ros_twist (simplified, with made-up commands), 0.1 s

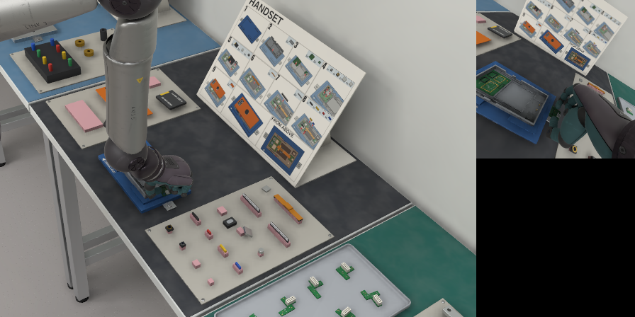R 444 -101 41, 0 18 -98, 100 1 1, 9, tips 18 29 107, 18 63 108, 6 44 64, -10 41 57, -22 41 52. Base. Camera -64 -952 979, 48 59 -64, 81 -58 7

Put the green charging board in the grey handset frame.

twist: {linear: {x: 0.021, y: 0.090, z: -0.030}, angular: {x: 0.10, y: -0.01, z: 0.03}}
gripper: {position: 0.000}
thumb: {thumb_x: 0.000, thumb_y: 0.000, thumb_z: 0.000}
index: {index_x: 0.000, index_y: 0.000, index_z: 0.000}
middle: {middle_x: 0.000, middle_y: 0.000, middle_z: 0.000}
ring: {ring_x: 0.000, ring_y: 0.000, ring_z: 0.000}
little: {little_x: 0.000, little_y: 0.000, little_z: 0.000}
cmd_vel: {linear: {x: 0.000, y: 0.000}, angular: {z: 0.00}}
